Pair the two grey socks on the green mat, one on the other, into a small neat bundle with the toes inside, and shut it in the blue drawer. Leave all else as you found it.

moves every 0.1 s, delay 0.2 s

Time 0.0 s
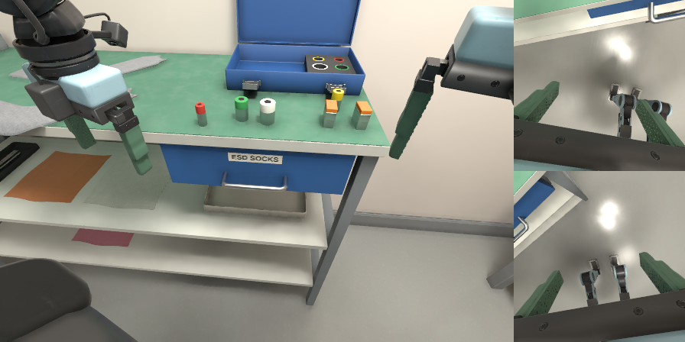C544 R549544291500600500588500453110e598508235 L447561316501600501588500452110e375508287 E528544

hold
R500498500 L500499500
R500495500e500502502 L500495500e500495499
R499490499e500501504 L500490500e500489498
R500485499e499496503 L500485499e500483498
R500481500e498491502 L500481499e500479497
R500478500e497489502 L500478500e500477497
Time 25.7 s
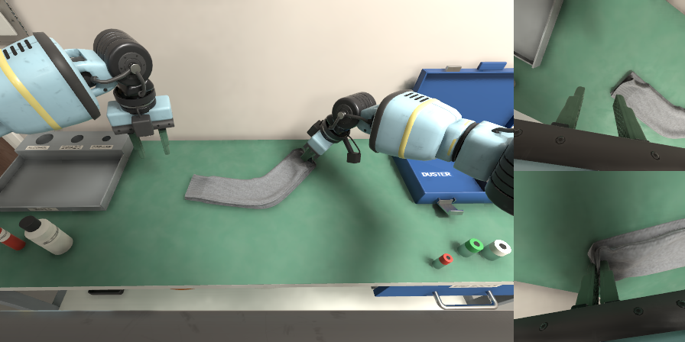C551 R534634371467592521435494424004e592564297 L441603345494600498595507531042e391552290 E500550

hold
R491494491496507498500
R483481486493514496500
R479469484493518496500
R478467481494518496500
R477472476494518496500
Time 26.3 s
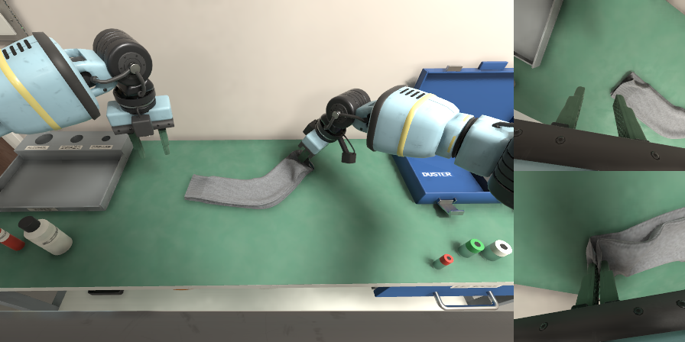C551 R529629366473594519425492434004e591558298 L441603345494600498595507531042e391552290 E500550

R476477472493518496500
R476479470493518496500
R474481469493518496500e484482506
R471486471493518496500e477485507
R467492474493518496500e470491507
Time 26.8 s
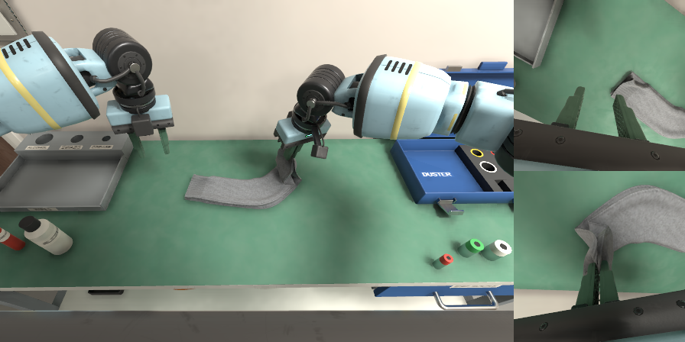C551 R516615352486598515407493463004e585547301 L441603345494600498595507531042e391552290 E500550

R463502483493518497500
R461512491493518497500
R461520495493517496500 L500501500
R462522498494516496500
R464525499496512497500
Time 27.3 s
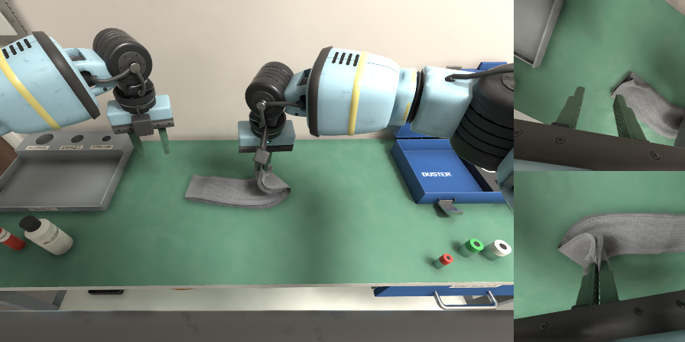C551 R495617342497600504400497500004e563548304 L441603345494600498595507531042e391552290 E500550

R466525500498506499500
R473523500500502500500
R480519501
R490513501
R497508501
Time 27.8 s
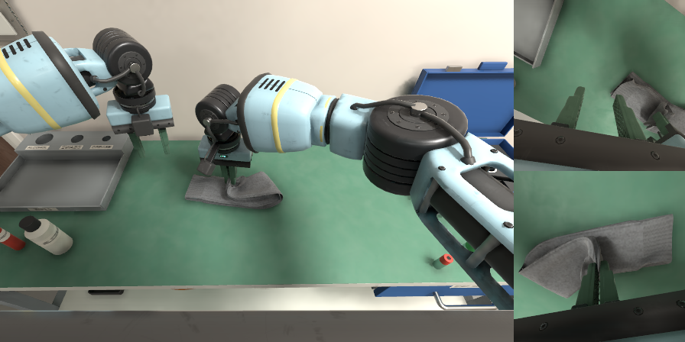C551 R480628342501600499401501512004e541557301 L441603345494600498595507531042e391552290 E500550

hold
R500501500
R500500500
hold
hold
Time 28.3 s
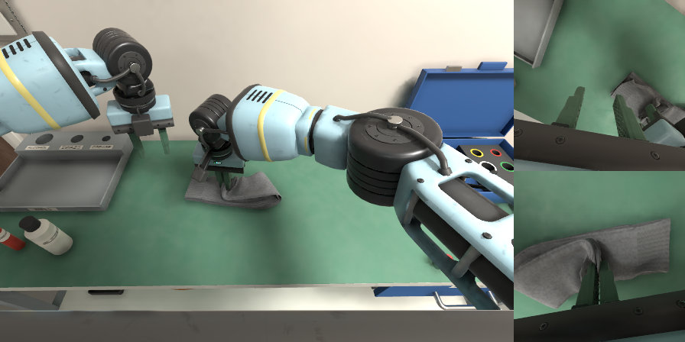C551 R478631342500600500401500512004e540559300 L441603345494600498595507531042e391552290 E500550

R500498500500500500518
R500496500
R500495500
R500494500
R500483500
R501469500500500500503 L502500500
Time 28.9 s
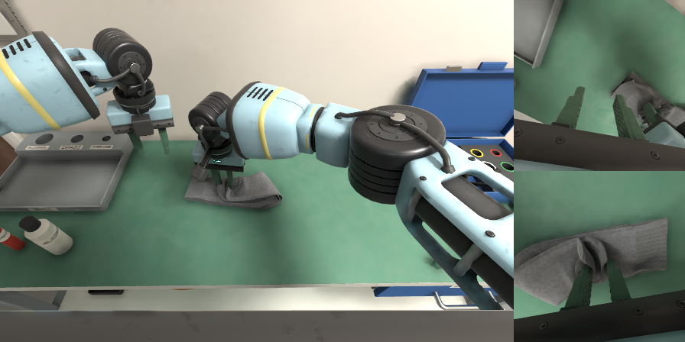C551 R478629342500600500401500512022e540557300 L441603345494600498595507531042e391552290 E500550

R503457500 L511500499
R508453498500499500503 L523501499
R523461496502492499500 L532502499
R539473494504484498503 L537502499
R550484493506477498500 L540502499
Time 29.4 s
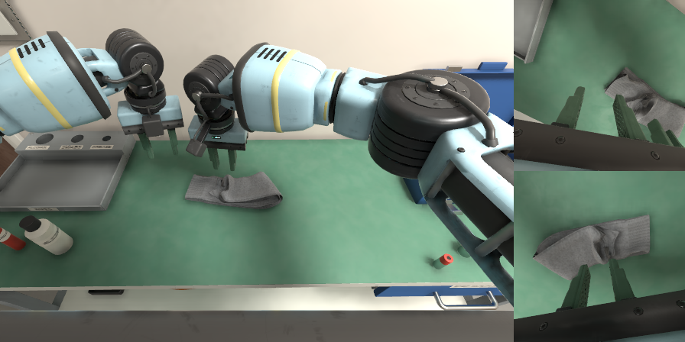C551 R485607341501600503400501504031e550545303 L452603344494600498595507531042e397553293 E500550

R553490493507472498503 L541502499
R554494492508470497500 L541502499
R553494492508470497500e560487488 L541502499
R553494491508470497500 L541502499
R552493492508471497504 L541502499
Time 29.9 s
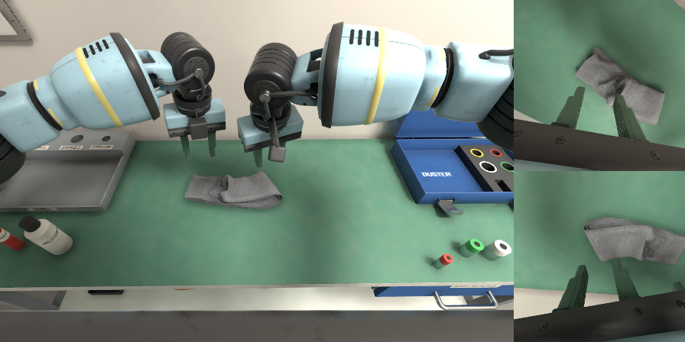C551 R511602337500598517409508458034e582537301 L472604344493600497595507531042e413554300 E500550

R552493491508471497500 L541503499
R552492492508470498500 L541504499
R552493492508470498500 L539510498
R551494491508470497500e554500456 L536516497501500501500
R549494491508471497500e548501453 L531520497
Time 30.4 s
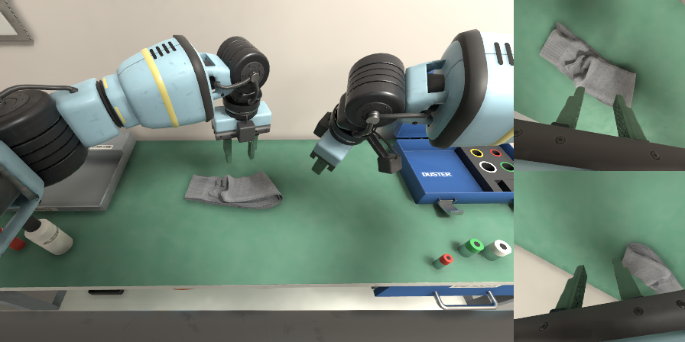C551 R539598333491595531445521419038e614536285 L494607343494600497595507531042e432555303 E500550

R546493492509471497500e542505451 L526521496
R538494493509470497500e534507454 L519519497
R529496494508472498500 L515516498
R516499497504482498500 L508510499
R505500500
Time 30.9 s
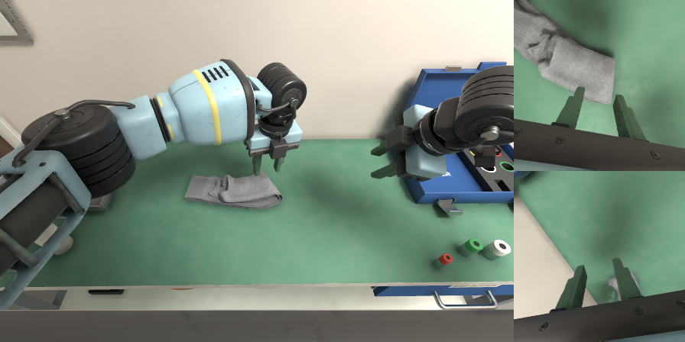C551 R563595329475589538498539408038e635539261 L507618342492600498595508531042e445560302 E500550

R500499501 L499500501
hold
L500502500
L501512503500497499500
L501524506500495499500
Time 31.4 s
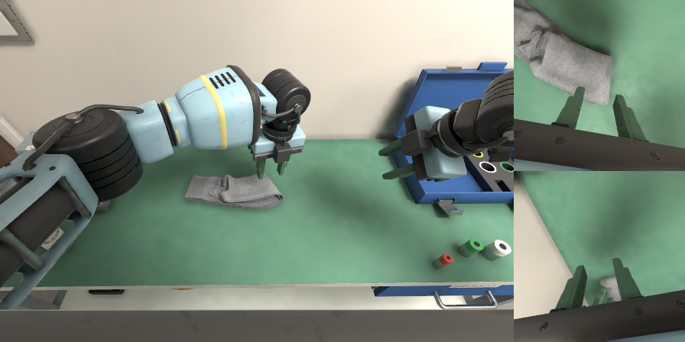C551 R563595329475589537501539408038e636539260 L508619342493600498595507532042e446560302 E500550

L501531507500495500500
L501531506500496500500
R500500500 L501527502
L499521500500499500487
L497512499
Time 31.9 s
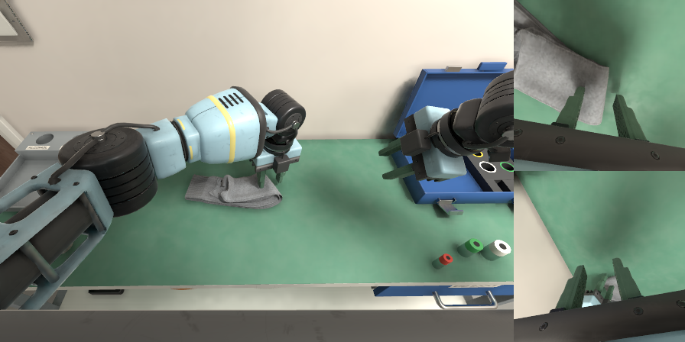C551 R563595329475589537501539408038e636539260 L508633345494600497592507538042e451567299 E500550

L495506498501500499481
L493507497
L494508497500500499492
L493508497499500499493
L492508496500500499495
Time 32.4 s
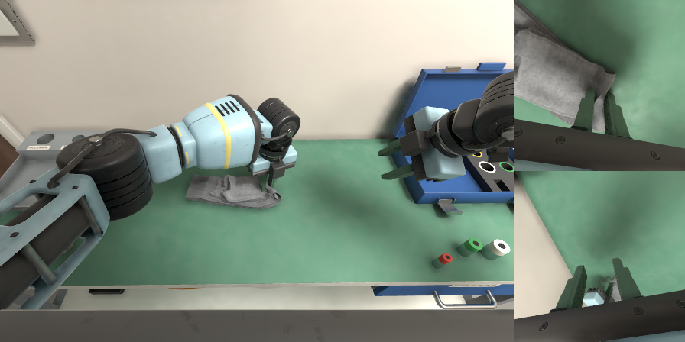C551 R563595329475589537501539408038e636539260 L505635344494600497592507539008e447568300 E500550

hold
hold
hold
hold
L490495499499503497500
L484482499500507492500
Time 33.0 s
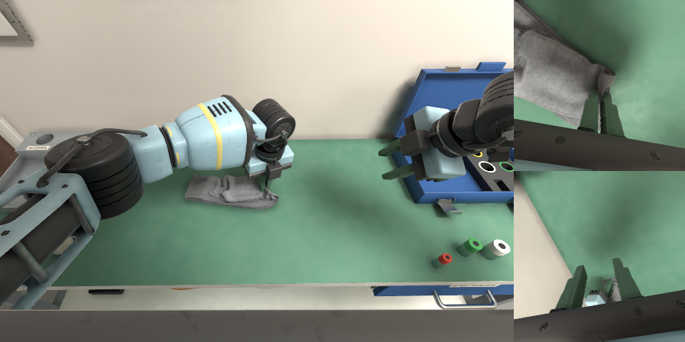C551 R563595329475589537501539408038e635539260 L504634343495600498592505538005e444568300 E500550

L481471501501508489500
L480467501501508488500
L477471501501508488500
L473476501501508489500
L469483501501509489500
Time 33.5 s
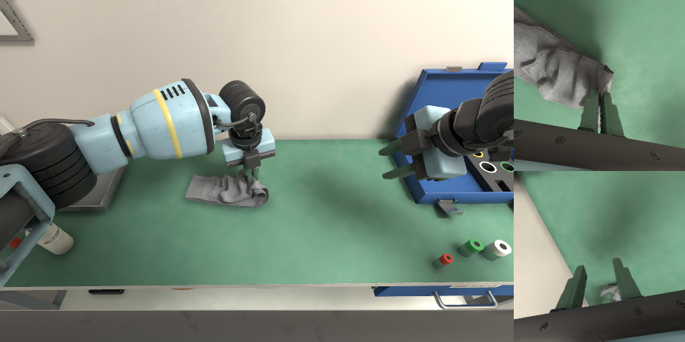C551 R563595329475589537501539408038e636539260 L494621343514599500596487525005e422564300 E500550

L466490501501509489500
L465500500501508489500
L465508500501508489500
L467516500501508489500
L469520500501508488500
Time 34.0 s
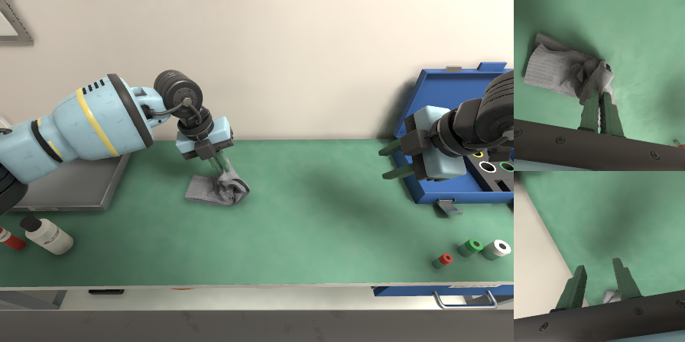C551 R563595329475589537501539408038e636539260 L474618343535594498593465508005e400567292 E500550

L471522499501508488500
L472522500502508489500
L477520500502508489500
L483517499502508490500
L490512499501505494500
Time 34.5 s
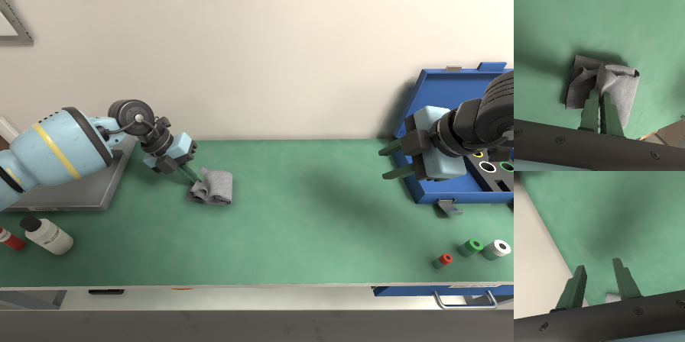C551 R563595329475589537501539408038e636539260 L460629344554584494584446493005e389575282 E500550

L495507500500502498500
hold
hold
hold
L500501500
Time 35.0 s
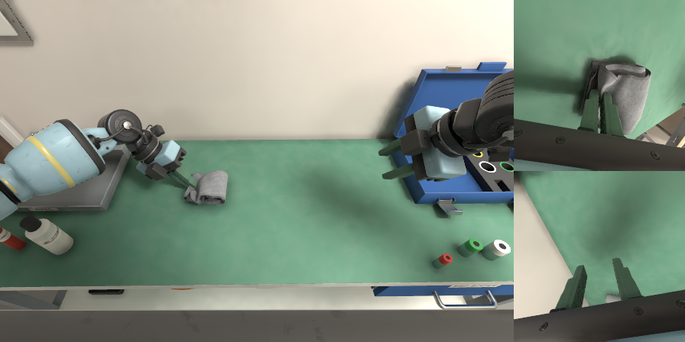C551 R563595329475589537501539408038e636539260 L458631343556582493582443490005e388577281 E500550

L500501500500500500517
L499500500
L498498500
L497496500
L497495500
L493488501
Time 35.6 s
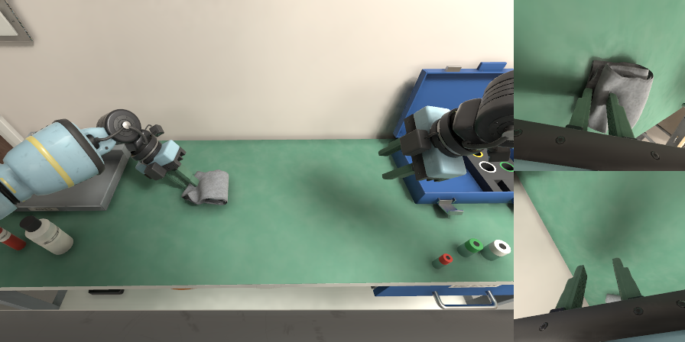C551 R563595329475589537501539408038e636539260 L457630343556582493582443490022e388577280 E500550

L486477502500500500540
L489467502501500508540
L500461501502500519540
L518470499503501525540
L533487497503501527540
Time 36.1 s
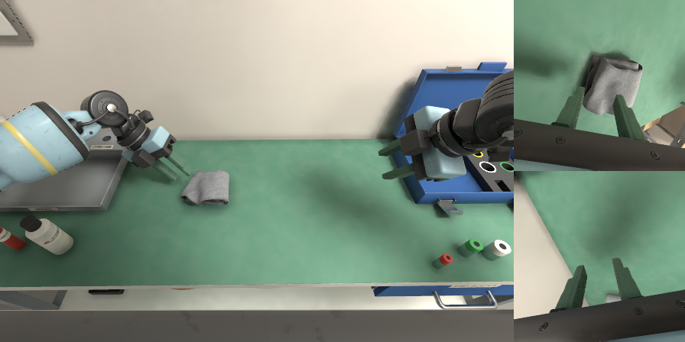C551 R563595329475589537501539408038e636539260 L454617344545589495588454489056e386568283 E500550

L536500495503500527539
L529502497504500527500
L517502498503500519500
L507500499
L500500500500500501500
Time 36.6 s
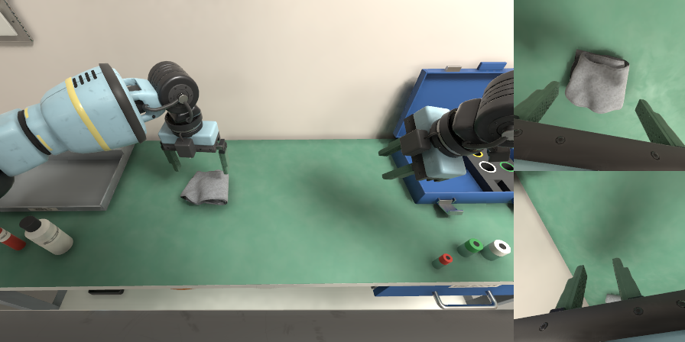C551 R563595329475589537501539408038e635539260 L468615342501600500599499488110e405560296 E500550

hold
L500501500
L499508498500498499500
L497519495500495499500
L496526494499495499500
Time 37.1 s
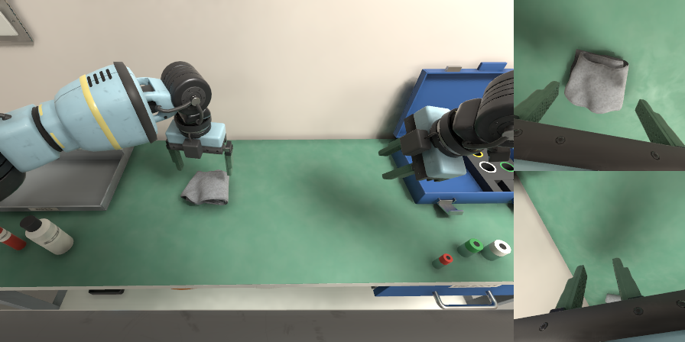C551 R563595329475589537501539408038e636539260 L468616342500600500599500489110e405561296 E500550

L497528496499496499500
L495527498500497499500
L491527499
L490523500
L491519501500500500482
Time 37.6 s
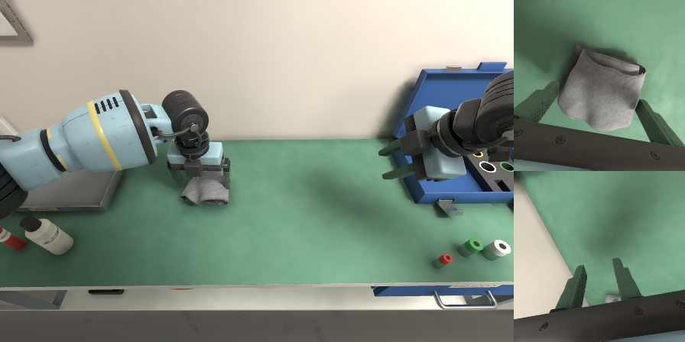C551 R563595329475589537501539408038e636539260 L465630340502600500600498496110e403568293 E500550

L493513500
L493509500500500501468
L491508500
L489508500499499503490
L488508500499499503490
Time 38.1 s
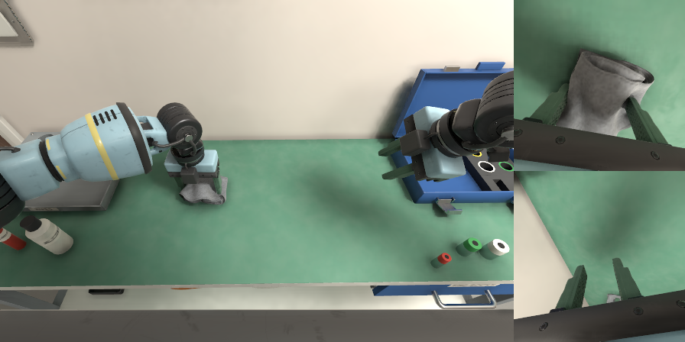C551 R563595329475589537501539408038e635539260 L463634341505600500600495495074e401570292 E500550

L488508499500500504490
L489508499500500504490
L489508500499500504490
L489508500499500504490
L489508500499499504490
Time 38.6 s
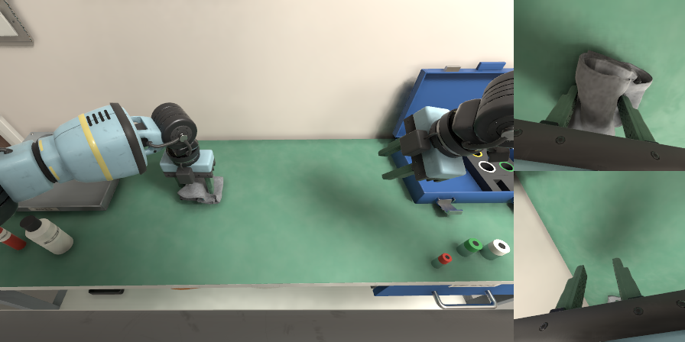C551 R563595329475589537501539408038e635539260 L461634341505600500600495495053e399569292 E500550

L490508499500499503490
L491508499500500503490
L493509499499500503490
L493509500499499504490
L493509500499499504490
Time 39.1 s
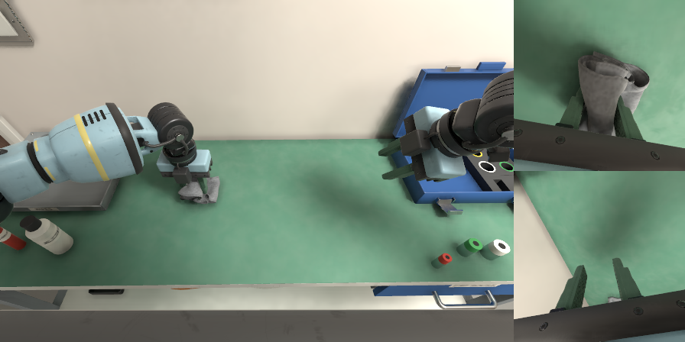C551 R563595329475589537501539408038e635539260 L460634341505600500600495495032e398569291 E500550

L493509500499500503490
L494509500500500502490
hold
hold
L494507500499499503500
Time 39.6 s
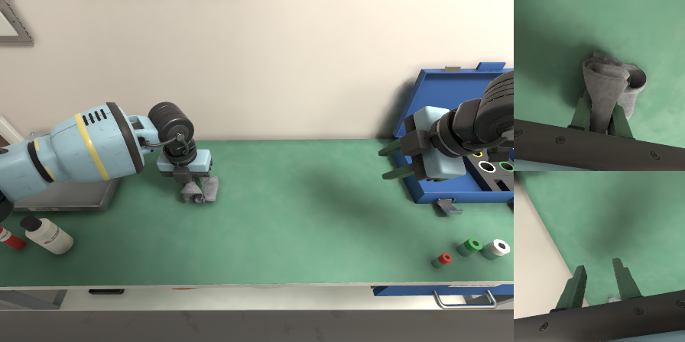C551 R563595329475589537501539408038e635539260 L460634341505600501600495495020e399569291 E500550

L494495500
L495481500499499502507
L498466502
L502456504500499501500
L507456509500498502500
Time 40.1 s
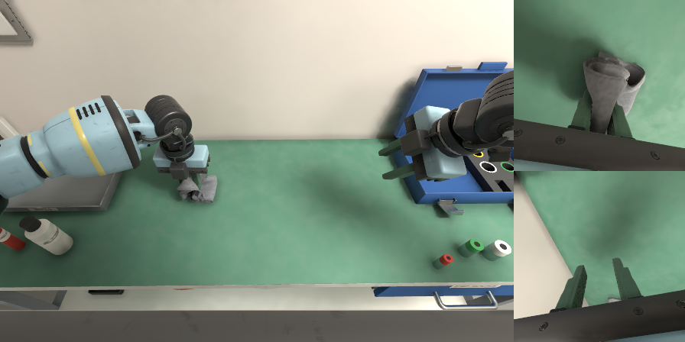C551 R563595329475589537501539408038e636539259 L459626341503600500600497496019e398565291 E500550

L510461514
L510470516500498501500
L509478514500498501500
L506488508
L502496503
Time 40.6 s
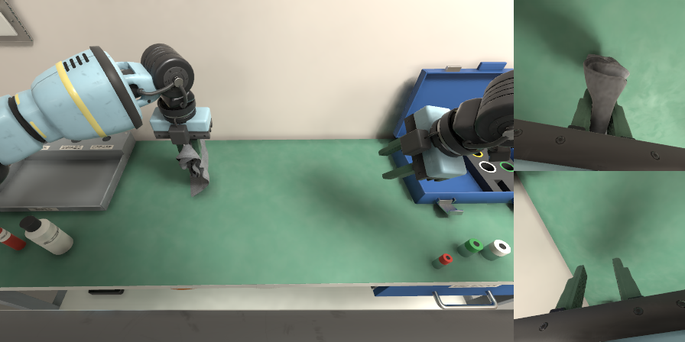C551 R563595329475589537501539408038e636539260 L463607347500600500600500500019e404556296 E500550

hold
hold
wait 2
L499501500
hold
hold
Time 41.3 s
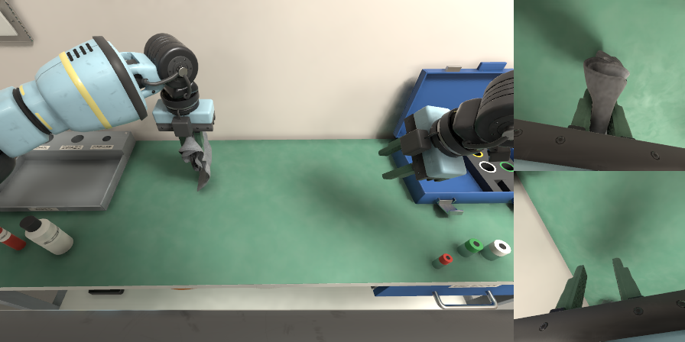C551 R563595329475589537501539408038e636539260 L463606348500600500600500500019e405555297 E500550

hold
L508513500
L516526500
L521531500
L523527501
L525525500
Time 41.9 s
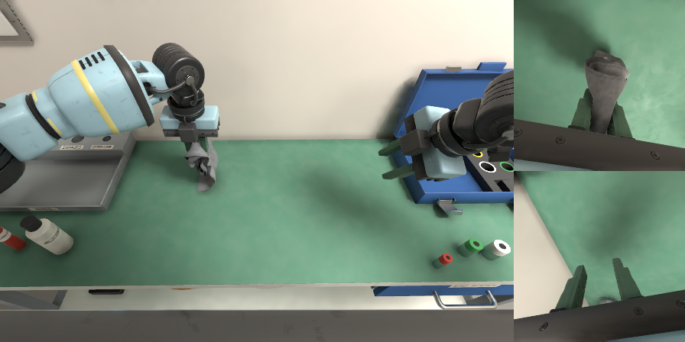C551 R563595329475589537501539408038e636539260 L468613348500600499600500500019e410560298 E500550

L527523499
L528522500
L528521500
L527517500
L522514500500500500517
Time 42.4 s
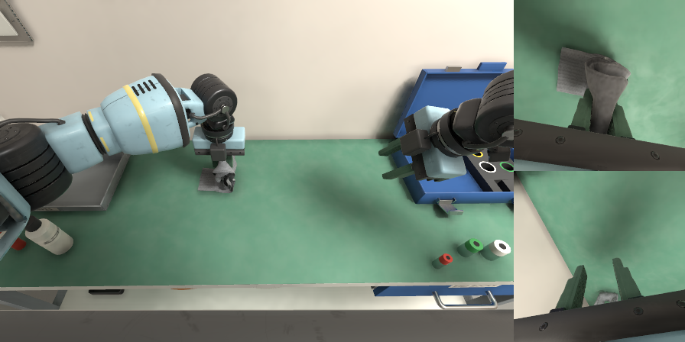C551 R563595329475589537501539408038e636539260 L482626348500600499600500500019e423566300 E500550

L509507500
L497502500501500500535
L491499500
L490498500500500500524
L490498500
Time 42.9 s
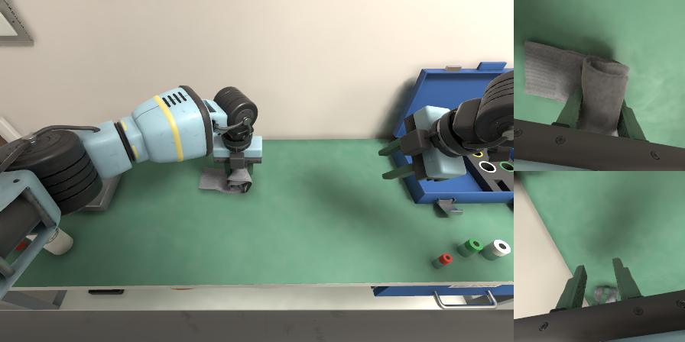C551 R563595329475589537501539408038e636539260 L487631348500600500600500500054e427567300 E500550

L490499500500500500523
L490499500
L490498500500500500523
L490498500
L492499500
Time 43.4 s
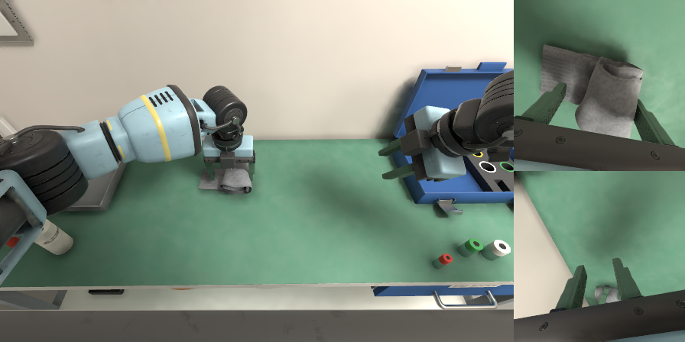C551 R563595329475589537501539408038e636539260 L482630348500600500600500500098e422567299 E500550

L495500500
hold
hold
L500500500
hold
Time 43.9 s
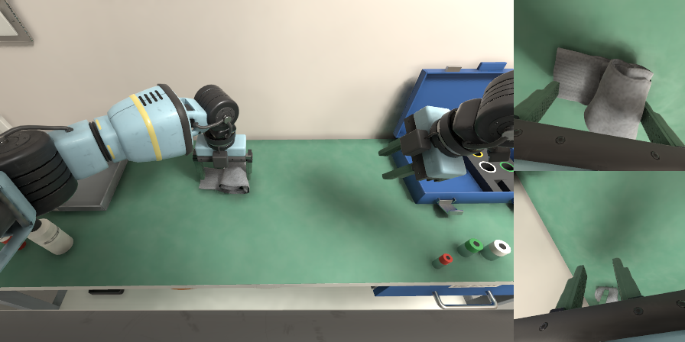C551 R563595329475589537501539408038e636539260 L479629348500600500600500500110e420567299 E500550

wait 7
L499500500
L493499501
L487498502
L485498503
L484498503
L485497503
L486497504
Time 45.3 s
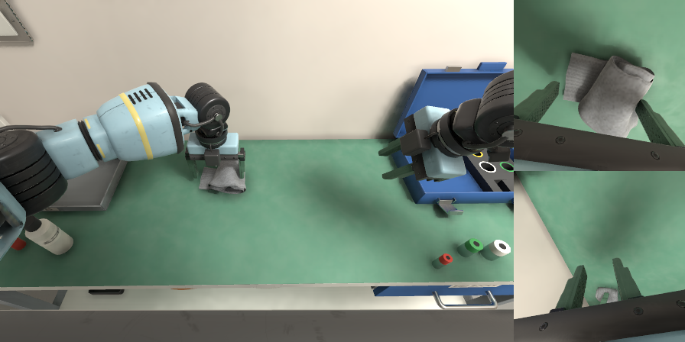C551 R563595329475589537501539408038e636539260 L473628349500600500600500500110e415566298 E500550

L492498502
L497499501
hold
hold
hold
hold
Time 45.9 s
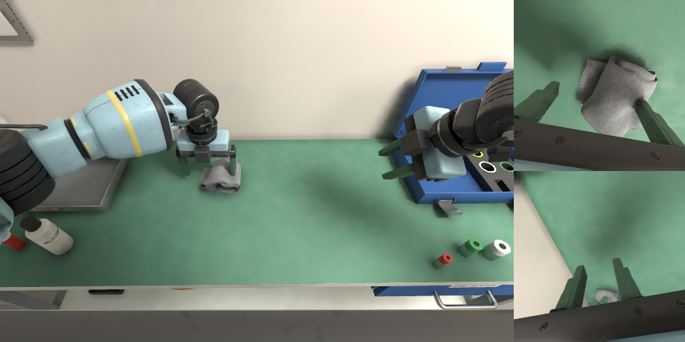C551 R563595329475589537501539408038e636539260 L469627350500600500600500500110e413565298 E500550

hold
L503491500
L507482501
L514484501
L518493500
L514499500
hold
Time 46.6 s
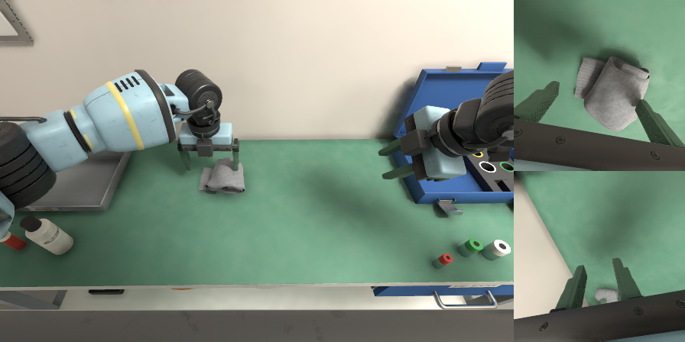C551 R563595329475589537501539408038e636539260 L474622351500600500600500500110e417563299 E500550

L500500500
hold
hold
hold
hold
